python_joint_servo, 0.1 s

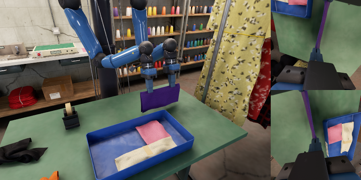R joints -39 21 95 -10 -104 -54, 499 81 145, 25 0 -97, 97 0 25, 2. L joints 2 6 117 0 -108 -92, 499 230 146, 25 0 -97, -97 0 -25, 2. Torso joints 716. Base. Camera 1117 -287 548, -79 36 -49, 42 91 -1
right.servo_j([-0.688, 0.372, 1.651, -0.168, -1.819, -0.939])
right.gripper.move(0.002)
left.servo_j([0.037, 0.103, 2.034, 0.005, -1.880, -1.606])
left.gripper.move(0.002)
torso.move(0.716)
base.move(0.000, 0.000, 0.000)

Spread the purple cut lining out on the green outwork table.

right.servo_j([-0.625, 0.341, 1.700, -0.162, -1.828, -0.999])
right.gripper.move(0.003)
left.servo_j([-0.047, 0.126, 2.003, -0.013, -1.872, -1.531])
left.gripper.move(0.003)
